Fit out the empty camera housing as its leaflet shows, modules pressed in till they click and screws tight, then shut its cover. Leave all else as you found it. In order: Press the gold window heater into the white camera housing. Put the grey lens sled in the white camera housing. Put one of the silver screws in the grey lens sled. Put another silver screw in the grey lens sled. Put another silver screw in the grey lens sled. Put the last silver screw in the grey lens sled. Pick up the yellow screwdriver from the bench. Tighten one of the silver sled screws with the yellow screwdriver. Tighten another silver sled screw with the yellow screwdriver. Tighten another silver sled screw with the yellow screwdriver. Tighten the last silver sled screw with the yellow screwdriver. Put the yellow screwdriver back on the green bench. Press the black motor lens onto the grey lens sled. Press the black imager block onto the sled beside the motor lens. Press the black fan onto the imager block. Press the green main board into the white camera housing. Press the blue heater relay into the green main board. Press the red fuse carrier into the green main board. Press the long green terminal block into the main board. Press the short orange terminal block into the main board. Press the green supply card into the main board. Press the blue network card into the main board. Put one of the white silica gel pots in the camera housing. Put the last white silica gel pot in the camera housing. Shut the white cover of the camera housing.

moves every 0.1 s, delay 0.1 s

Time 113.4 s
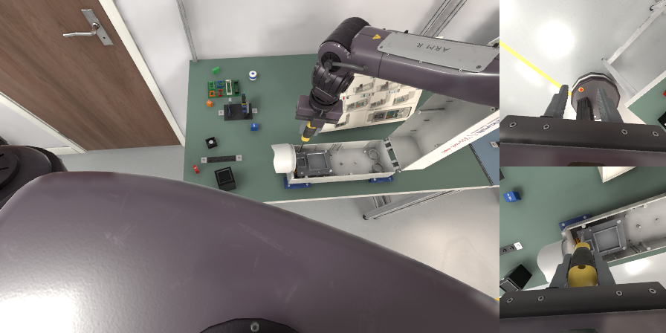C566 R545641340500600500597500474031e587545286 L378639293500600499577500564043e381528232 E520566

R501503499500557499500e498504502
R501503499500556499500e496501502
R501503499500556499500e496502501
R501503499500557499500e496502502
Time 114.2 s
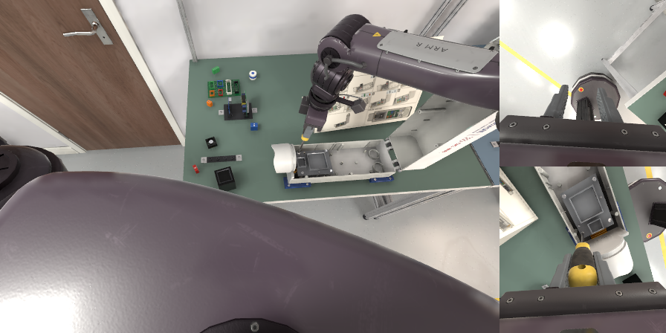C566 R545641341500600500461500408031e587546286 L379639293500600499577500564043e381528231 E520566

R502503499500557499500e497503502
R502503499500556500500e496500502 Le500501502
R502503498500556500500e499502500
R502503498500552500500
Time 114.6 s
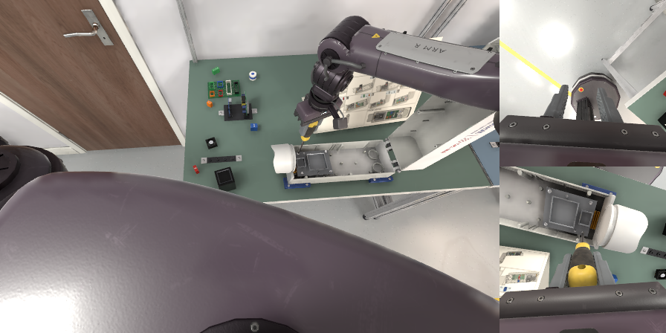C566 R545641341500600500405500470031e587545286 L378639293500600499577500564043e381528232 E520566

R501503498500533500500
R501503498500512500500
hold
hold
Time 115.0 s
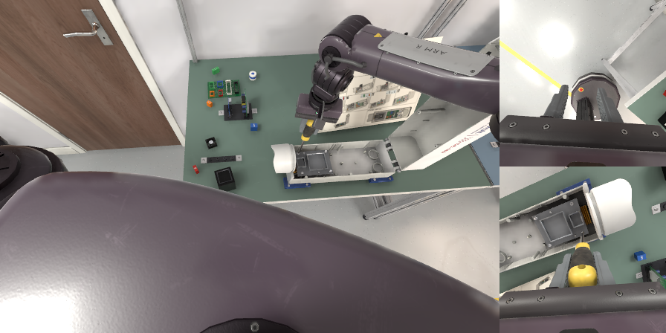C566 R545641341500600500402500519031e587548286 L378639293500600499577500564043e380528232 E520566

R501499498500497500500
R501495498500491500500
R500495498500473500500
R499497498500455500500e493485503
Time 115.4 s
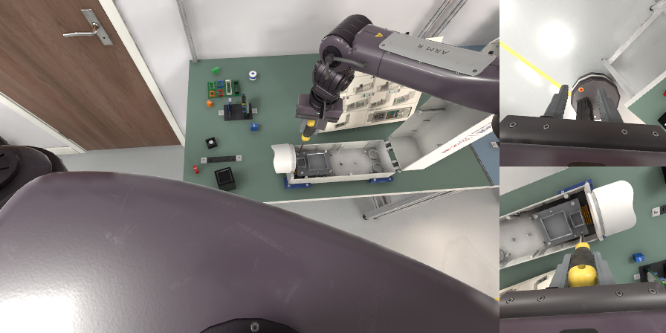C566 R545641341500600500401500513031e587547285 L378639293500600499577500564043e380528231 E520566

R499498497500448500500
R499498498500446500500
R500499498500445500500e492484502
R501499498500445500500
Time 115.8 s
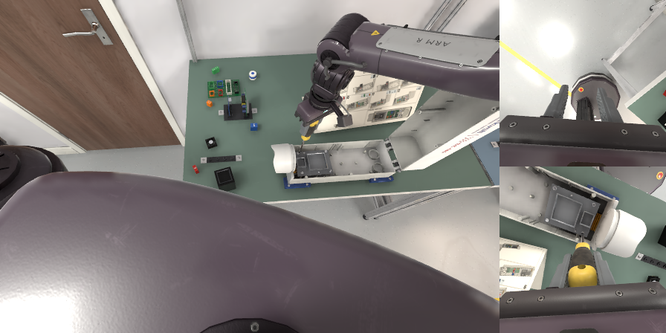C566 R545640341500600500419500441031e585541286 L378639293500600499577500564043e381528231 E520566

R501499498500446500500
R500499497500446500500
R500499497501445501500e490484501
R501499497500445501500e494489500
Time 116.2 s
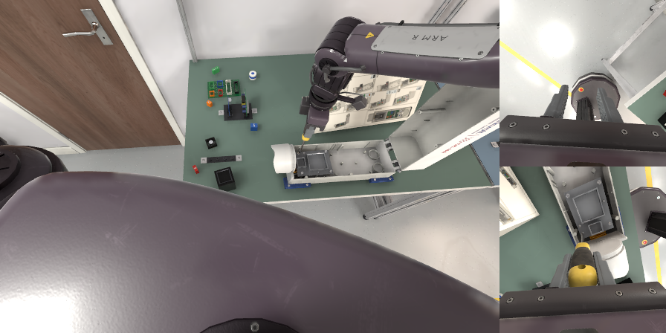C566 R545640340500600499491499400031e582534286 L378639293500600499577500564043e381528231 E520566

R502498497500446500500e497499501
R502499498501446500500e500500500
R502500499501445500500e497499501
R502499499500445500500e498500501
